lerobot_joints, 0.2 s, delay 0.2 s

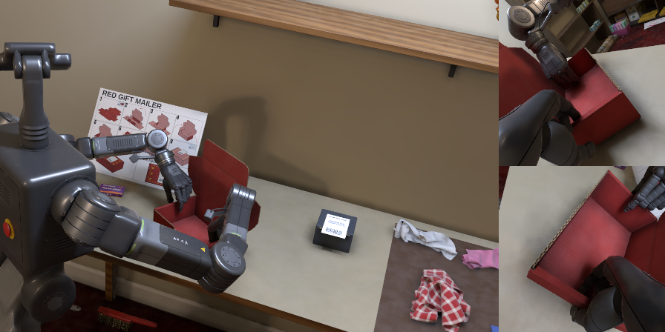R joints 58 28 -62 79 73 -80 -46, 494 -126 22, -1 -29 -96, 5 95 -29, 7, tips 15 30 124, 16 61 124, 7 43 69, -10 42 62, -21 40 55. L joints 50 32 -47 76 95 -74 -67, 499 115 53, 2 -19 -98, 2 98 -19, 13, tips 15 -27 124, 15 -67 125, 6 -43 74, -10 -40 66, -21 -39 59. Torso joints 320. Base. Camera -495 -1154 1114, 63 61 -48, 74 -67 12
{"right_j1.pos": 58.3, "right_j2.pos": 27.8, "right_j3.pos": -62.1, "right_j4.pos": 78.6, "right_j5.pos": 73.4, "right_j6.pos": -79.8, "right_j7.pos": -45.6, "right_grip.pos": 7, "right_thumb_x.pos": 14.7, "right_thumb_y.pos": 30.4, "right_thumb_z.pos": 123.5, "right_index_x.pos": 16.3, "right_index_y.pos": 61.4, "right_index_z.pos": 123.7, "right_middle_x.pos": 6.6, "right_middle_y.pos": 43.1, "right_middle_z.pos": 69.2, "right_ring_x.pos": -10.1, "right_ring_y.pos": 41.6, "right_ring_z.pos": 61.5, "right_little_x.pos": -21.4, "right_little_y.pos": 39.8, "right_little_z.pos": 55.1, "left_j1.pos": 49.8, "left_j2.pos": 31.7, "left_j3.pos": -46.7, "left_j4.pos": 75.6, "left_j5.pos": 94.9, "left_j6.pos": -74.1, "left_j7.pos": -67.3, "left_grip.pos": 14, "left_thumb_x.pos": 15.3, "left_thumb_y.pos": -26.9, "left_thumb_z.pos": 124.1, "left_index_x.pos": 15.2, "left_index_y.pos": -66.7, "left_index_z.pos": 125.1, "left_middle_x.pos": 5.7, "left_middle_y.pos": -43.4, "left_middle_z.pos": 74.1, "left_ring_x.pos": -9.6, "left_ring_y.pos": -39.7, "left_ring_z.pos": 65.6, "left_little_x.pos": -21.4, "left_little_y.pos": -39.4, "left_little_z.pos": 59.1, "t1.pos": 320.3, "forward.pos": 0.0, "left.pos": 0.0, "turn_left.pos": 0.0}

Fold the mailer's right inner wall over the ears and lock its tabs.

{"right_j1.pos": 58.8, "right_j2.pos": 27.9, "right_j3.pos": -61.8, "right_j4.pos": 78.7, "right_j5.pos": 73.8, "right_j6.pos": -80.3, "right_j7.pos": -45.5, "right_grip.pos": 0, "right_thumb_x.pos": 15.9, "right_thumb_y.pos": 41.2, "right_thumb_z.pos": 121.0, "right_index_x.pos": 16.9, "right_index_y.pos": 54.6, "right_index_z.pos": 122.4, "right_middle_x.pos": 6.6, "right_middle_y.pos": 43.4, "right_middle_z.pos": 66.5, "right_ring_x.pos": -10.2, "right_ring_y.pos": 41.4, "right_ring_z.pos": 59.5, "right_little_x.pos": -20.6, "right_little_y.pos": 39.9, "right_little_z.pos": 54.7, "left_j1.pos": 49.4, "left_j2.pos": 31.1, "left_j3.pos": -47.4, "left_j4.pos": 73.9, "left_j5.pos": 94.3, "left_j6.pos": -74.2, "left_j7.pos": -67.9, "left_grip.pos": 14, "left_thumb_x.pos": 15.4, "left_thumb_y.pos": -27.1, "left_thumb_z.pos": 124.0, "left_index_x.pos": 15.4, "left_index_y.pos": -66.7, "left_index_z.pos": 125.6, "left_middle_x.pos": 5.3, "left_middle_y.pos": -43.6, "left_middle_z.pos": 80.2, "left_ring_x.pos": -9.6, "left_ring_y.pos": -39.7, "left_ring_z.pos": 65.1, "left_little_x.pos": -21.1, "left_little_y.pos": -39.4, "left_little_z.pos": 58.7, "t1.pos": 319.8, "forward.pos": 0.0, "left.pos": -0.1, "turn_left.pos": 0.0}
